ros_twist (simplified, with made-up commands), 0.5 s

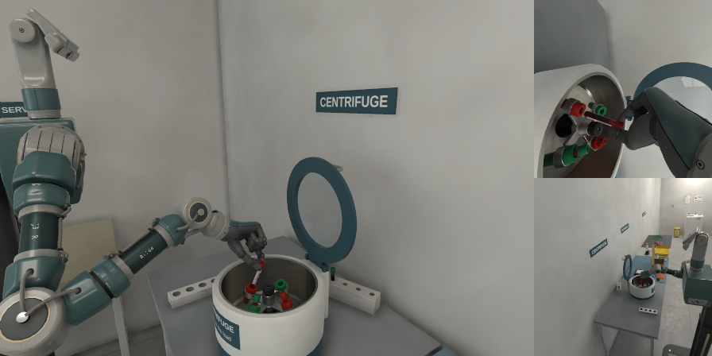R 463 -358 208, 37 -49 -79, 83 55 6, 4, tips 15 33 124, 16 58 126, 7 45 63, -10 43 56, -22 42 51. Base. Camera 132 -966 605, 49 83 -25, 86 -51 -3

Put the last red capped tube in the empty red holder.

twist: {linear: {x: -0.011, y: 0.034, z: -0.078}, angular: {x: 0.01, y: 0.03, z: 0.01}}
gripper: {position: 0.000}
thumb: {thumb_x: 0.000, thumb_y: 0.000, thumb_z: 0.000}
index: {index_x: 0.000, index_y: 0.000, index_z: 0.000}
middle: {middle_x: 0.000, middle_y: 0.000, middle_z: 0.000}
ring: {ring_x: 0.000, ring_y: 0.000, ring_z: 0.000}
little: {little_x: 0.000, little_y: 0.000, little_z: 0.000}
cmd_vel: {linear: {x: 0.000, y: 0.000}, angular: {z: 0.000}}
